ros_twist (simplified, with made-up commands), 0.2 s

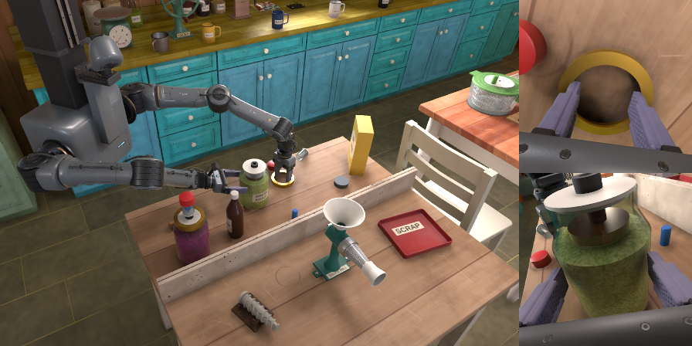R 508 231 120, 78 57 -26, 59 -81 0, 94. L 629 435 27, 0 0 -100, 92 -39 0, 57. Base. Camera 983 -871 1180, -26 72 -64, 94 35 2

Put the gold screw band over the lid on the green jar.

right_twist: {linear: {x: 0.000, y: 0.000, z: 0.000}, angular: {x: 0.00, y: 0.00, z: 0.00}}
right_gripper: {position: 0.094}
left_twist: {linear: {x: -0.015, y: -0.011, z: 0.146}, angular: {x: 0.00, y: 0.01, z: 0.08}}
left_gripper: {position: 0.062}
cmd_vel: {linear: {x: 0.000, y: 0.000}, angular: {z: 0.00}}
